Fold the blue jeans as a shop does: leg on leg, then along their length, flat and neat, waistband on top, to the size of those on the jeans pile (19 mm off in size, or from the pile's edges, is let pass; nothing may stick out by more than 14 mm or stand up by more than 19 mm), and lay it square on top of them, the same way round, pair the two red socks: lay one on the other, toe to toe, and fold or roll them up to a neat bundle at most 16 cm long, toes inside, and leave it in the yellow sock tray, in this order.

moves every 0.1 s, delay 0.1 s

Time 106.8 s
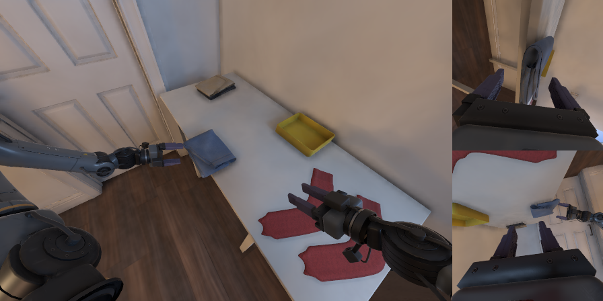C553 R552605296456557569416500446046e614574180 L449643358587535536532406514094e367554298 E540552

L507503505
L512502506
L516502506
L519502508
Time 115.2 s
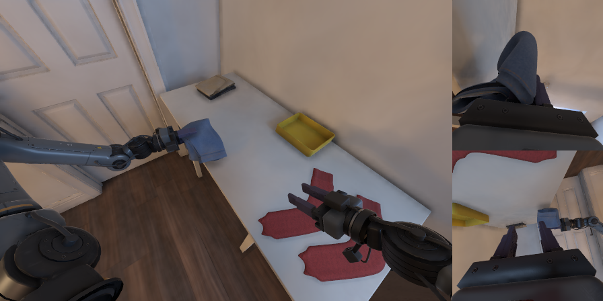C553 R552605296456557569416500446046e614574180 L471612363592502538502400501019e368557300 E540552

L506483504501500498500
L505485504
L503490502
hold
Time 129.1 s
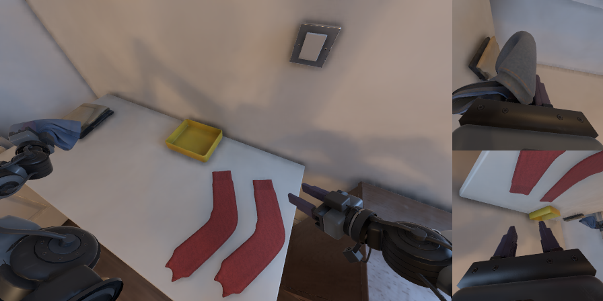C553 R552605295456557569416500446046e614574180 L320598356438500578500400500019e366527270 E540552

L484499483501497500500 B500500484
L485499484500497500500 B500500485
L486499485500497500500 B500500486
L487499486501497500500 B500500487
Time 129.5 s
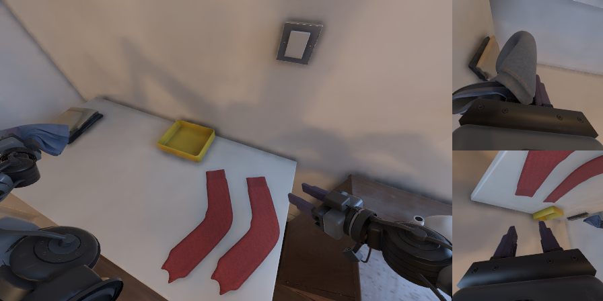C553 R552605295456557569416500446046e614574180 L313598348434500575500400500019e366526268 E540552

L488499487501498500500 B500500489
L490499488501498500500 B500500490
L491499490501498500500 B500500491
L492500492 B500500492
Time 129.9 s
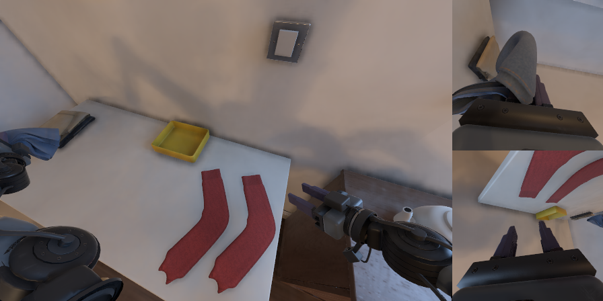C553 R552605295456557569416500446046e614574180 L308598342431500572500400499019e366525266 E540552

L494499494500499500500 B500500494
L496499495 B500500495
L497500496501499500500 B500500496
L497500497
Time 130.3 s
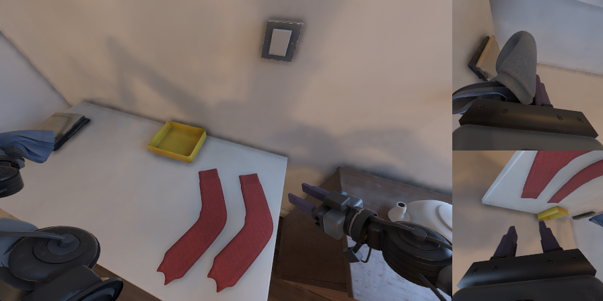C553 R552605296456557569416500446046e614574180 L305598339430500571500400500019e366525265 E540552

hold
hold
hold
hold
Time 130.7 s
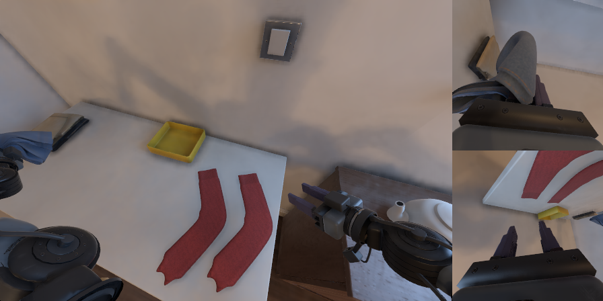C553 R552605296456557569416500446046e614574180 L304598338429499571500400499019e366525265 E540552

hold
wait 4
E505498
E525491
E557480
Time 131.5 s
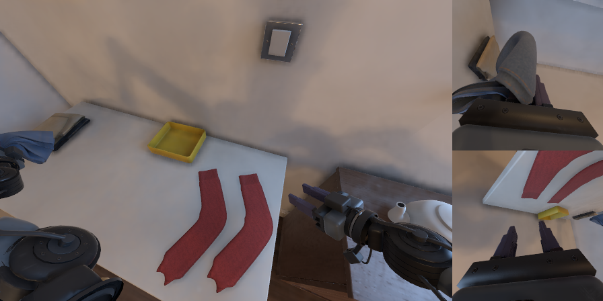C552 R552605295457557570415500447046e613574179 L306598341430499572500400499019e366526267 E541552

E589469
E610462
E613460
E598465
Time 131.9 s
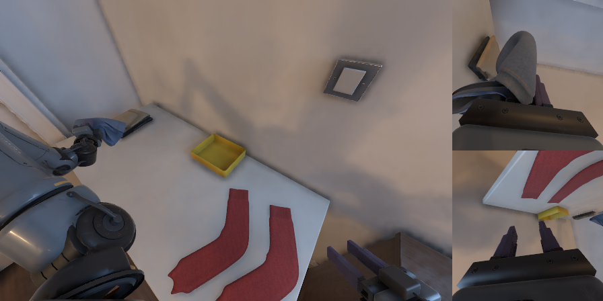C545 R572607270486557581401500483046e584576139 L360601404462499593500400499019e388528314 E563544

E568476
hold
hold
hold
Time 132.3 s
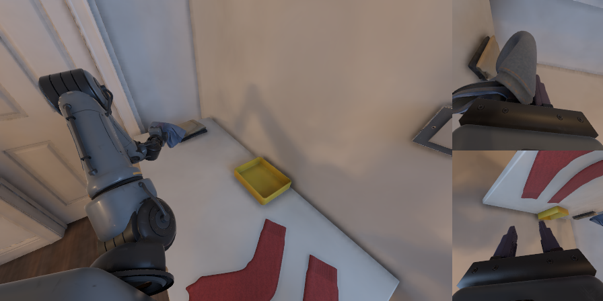C539 R579609247510557581401500512046e554578118 L415603437491499600500400499019e416530342 E579538

hold
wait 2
L500499503
L504499515501498499500
L508499528501495498500
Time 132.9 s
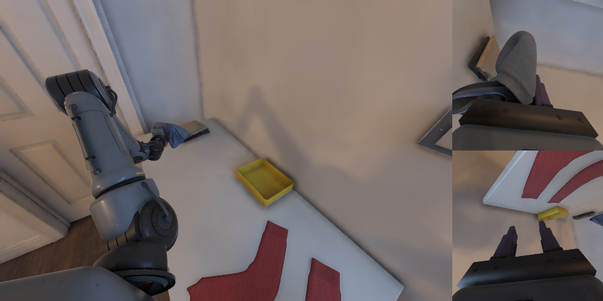C539 R580609246510557581401500513046e553578118 L417603438491499600500400499019e417530343 E580538

L510498533500494497500
L510497532500494497500
L509497531501494497500
L509498530501494497500
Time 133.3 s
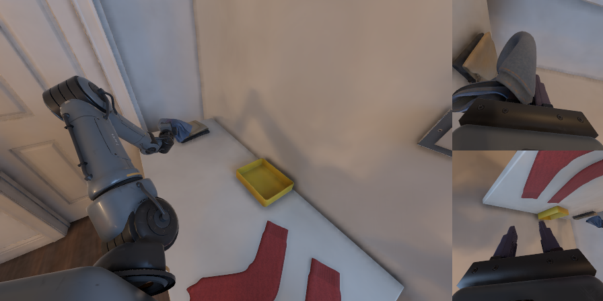C539 R580609246510557581401500513046e553578118 L422602451484499599497400499019e413535343 E580538

L511498530500495497500
L512498530500495497500
L511499529501494497500
L512499527501494498500
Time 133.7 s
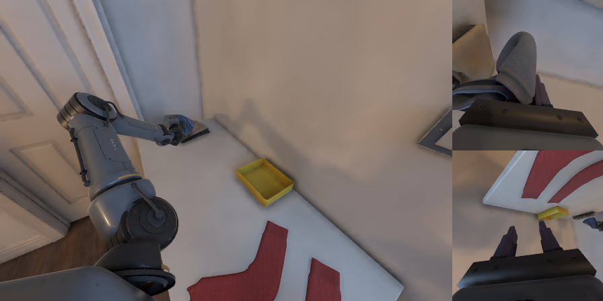C539 R580609246510557581401500513046e553578118 L426602465476500597493400498019e410546347 E580538

L513499526501495497500
L513500526502496496500
L513500526502496496500
L513500526502496496500
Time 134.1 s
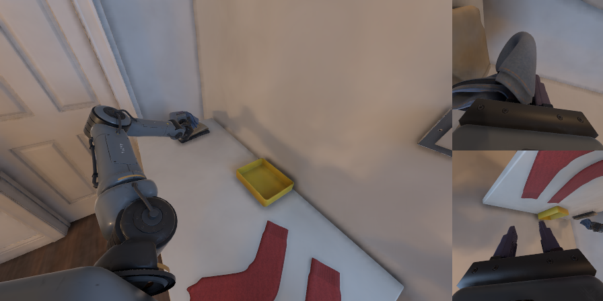C539 R580609246510557581401500513046e553578118 L431602477468499595489401496019e414557355 E580538

L513499525502496496500
L514499524502496496500
L514500523502496496500
L514501523502496496500
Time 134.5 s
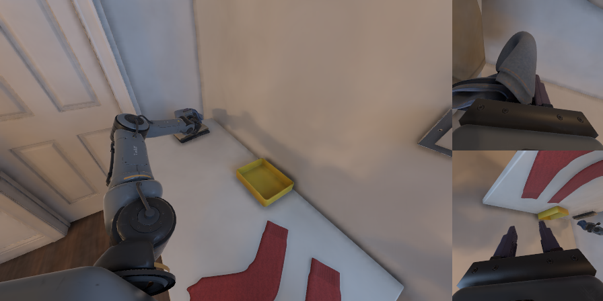C539 R580609246510557581401500513046e553578118 L437602488462499593484402493019e423566362 E580538

L514501523502496496500
L515501522502496496500
L516501522502496496500
L514501519502496497500
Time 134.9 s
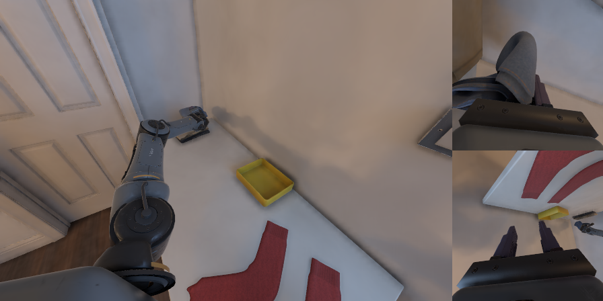C539 R580609246510557581401500513046e553578118 L443603499457500590479403489019e438574368 E580538

L509500511502497498500
L503499503
hold
hold
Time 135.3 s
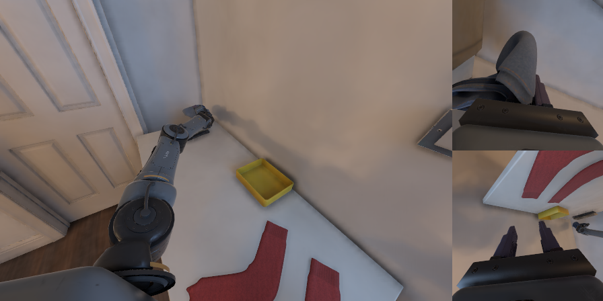C539 R580609246511557581401500513046e553578118 L448603504453500588477404487019e451580371 E580538

hold
hold
L501499501
L501499501
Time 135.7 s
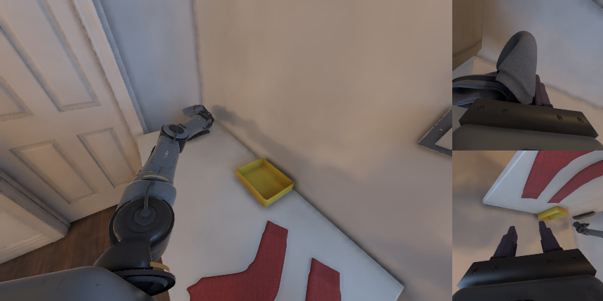C539 R580609246510557581401500513046e553578118 L447603504453499588477404487019e451580371 E580538

hold
hold
hold
hold
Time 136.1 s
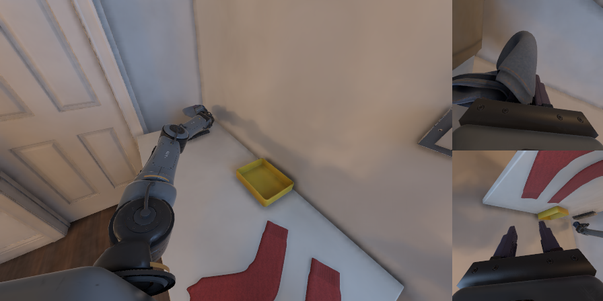C539 R580609246510557581401500513046e553578118 L448603504453499588477404487019e452580371 E580538

hold
hold
hold
hold
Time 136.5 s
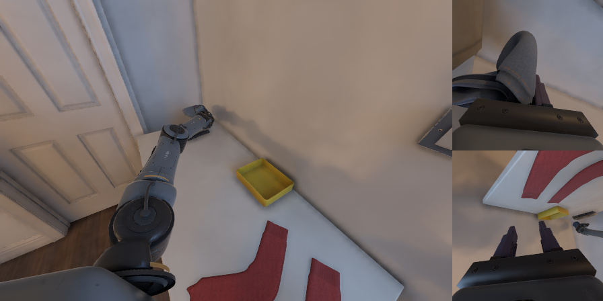C539 R580609246510557581401500513046e553578118 L448603504453499588477404487019e452580371 E580538

hold
hold
L503503503501500498500
L506506505502500497500
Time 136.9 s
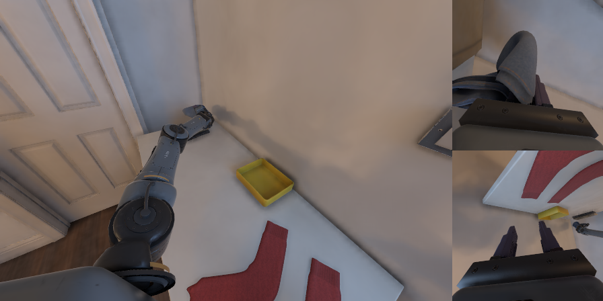C539 R580609246510557581401500513046e553578118 L448603504453499588477404487019e452580371 E580538

L507508504503501496500
L505508503503500496500
L503507503502500496500
L504507503502500496500
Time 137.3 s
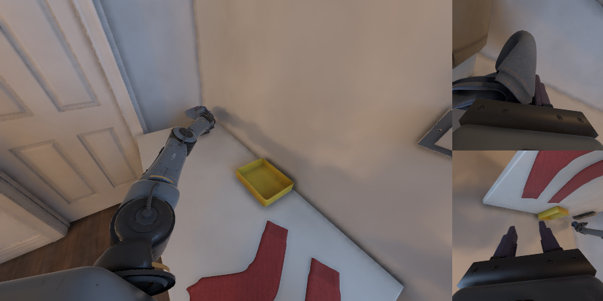C539 R580609246510557581401500513046e553578118 L450607506453499588472405484019e460584371 E580538

L502506502503500496500
L503508501503500496500
L502507501502500496500
L500508500502500497500
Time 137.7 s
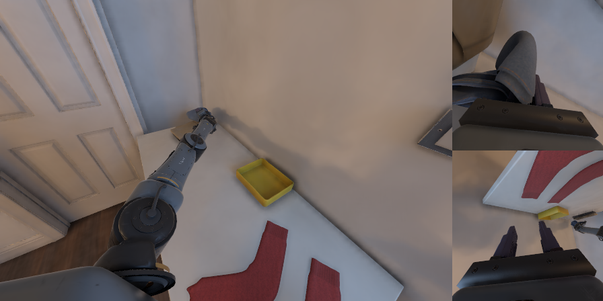C539 R580609246510557581401500513046e553578118 L451610506454499589467408481019e469591370 E580538

L496506500500500500500
L496507500497500503500
L496506498496499504500e488494501
L496507497496499505500
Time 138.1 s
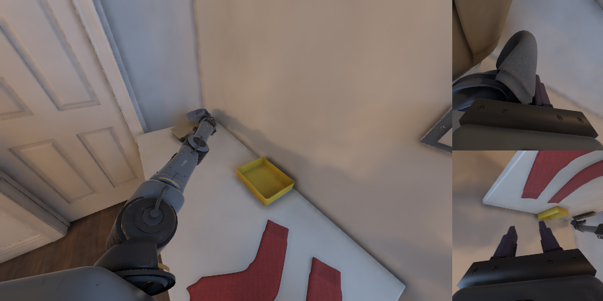C539 R580608246510557581401500513046e553577118 L450612506454500589467407483019e469592370 E580538

L493506496496500505500
L492507495496500505500
L491506495496500505500
L492507495496500505500
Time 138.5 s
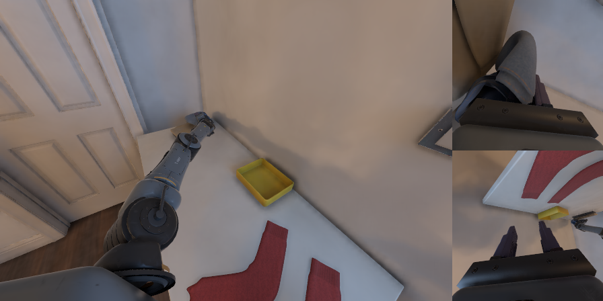C539 R580609246510557581401500513046e553578118 L448617504453502588475404489019e461589371 E580538

L492507495496499505500
L492506495496499505500
L492506494495500506500
L491506494494500507500
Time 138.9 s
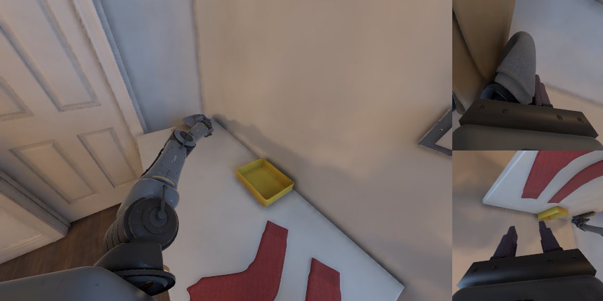C539 R580609246510557581401500513046e553578118 L444620502452504588483402495019e456586371 E580538

L491507495494500507500
L492507494494500507500
L492506493494500506500
L491506494494500506500
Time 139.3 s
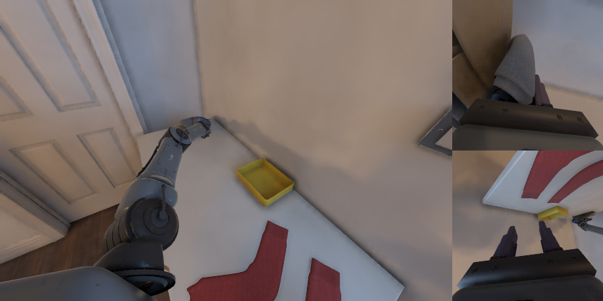C539 R580609246510557581401500513046e553578118 L440623499452507587493400504019e452583371 E580538

L491506495494500507500
L492505494494500507500
L493504494496500505500
L494505495497500503500
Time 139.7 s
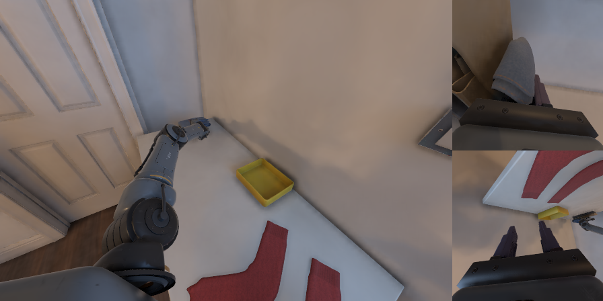C539 R580609246510557581401500513046e553578118 L437626496452510587503401513018e449580371 E580538

L494504496497500502500
L494504496497500502500
L495504496
L495504496498500502500
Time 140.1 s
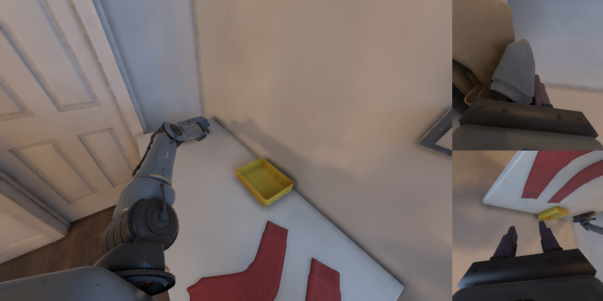C539 R580609246510557581401500513046e553578118 L434628494452512587506402517018e447578370 E580538

L495503496497500502500
L496502496
hold
L499501499499499501500
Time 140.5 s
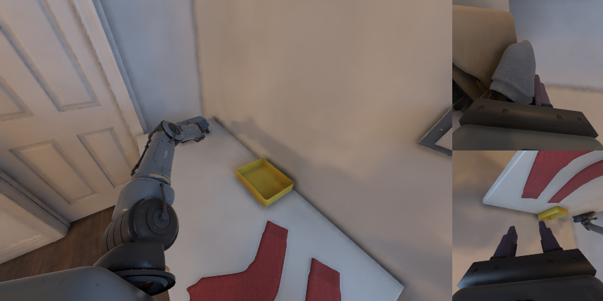C539 R580609246510557581401500513046e553578118 L432629493452513587508402519018e446576370 E580538

hold
L500500500
hold
hold
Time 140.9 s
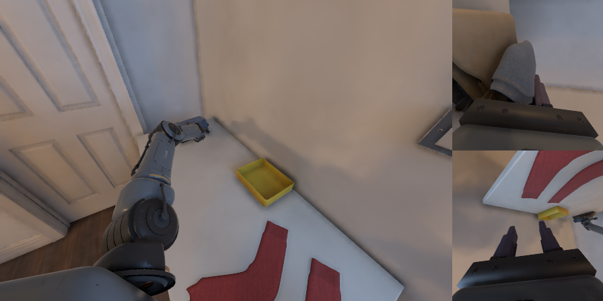C539 R580609246510557581401500513046e553578118 L432629493451513586508402520018e446576370 E580538

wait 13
L500498500499501504500
L499495500499501508500
L498495499499501509500
L499496499499501509500
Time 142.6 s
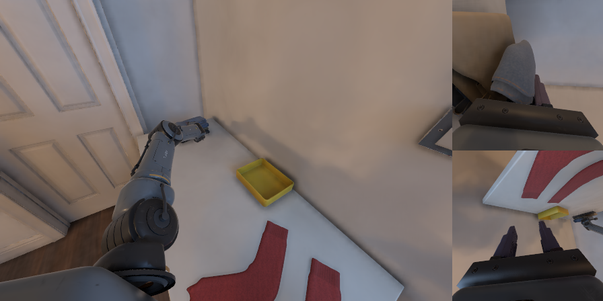C539 R580609246510557581401500513046e553578118 L432628493451511587514403520018e446576370 E580538

L498496499499500509500
L498497499499500509500
L498497499499501509500
L498498499499501509500
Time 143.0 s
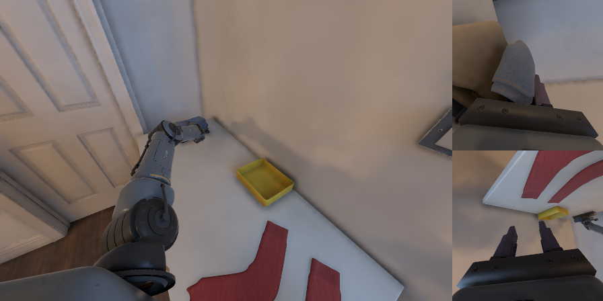C539 R580609246510557581401500513046e553578118 L432627492451506587526406522018e446576370 E580538

L498499499499500507500
L498500499
L497500498499500503500
L496501498499500503500
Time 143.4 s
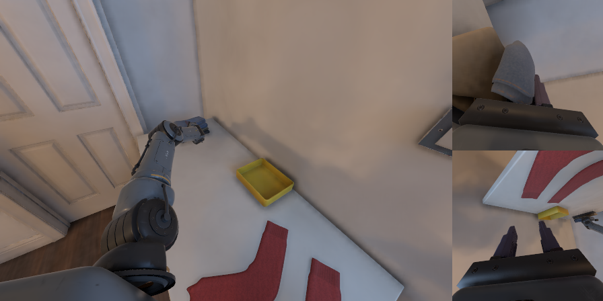C539 R580609246510557581401500513046e553578118 L431627492451503587535409523018e446576370 E580538

L496501498500500503500
L497502498500500503500
L497503497499500503500
L496503497499499503500
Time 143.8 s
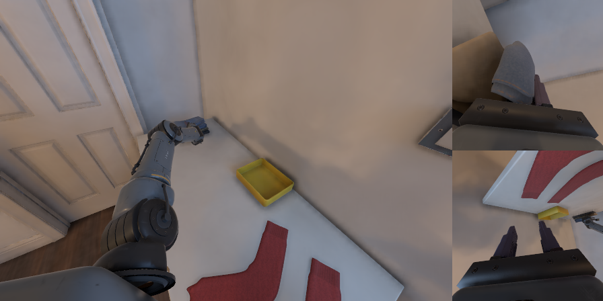C539 R580609246510557581401500513046e553578118 L430627491451502587538410523018e446576370 E580538

hold
L499501500
hold
hold
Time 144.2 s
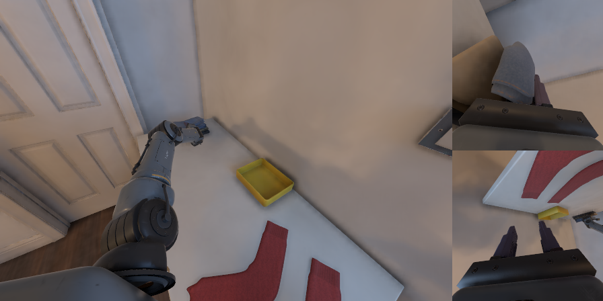C539 R580609246510557581401500513046e553578118 L429628490451501587540411524018e446576370 E580538

hold
hold
hold
L499500499
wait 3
L499501500499500499500
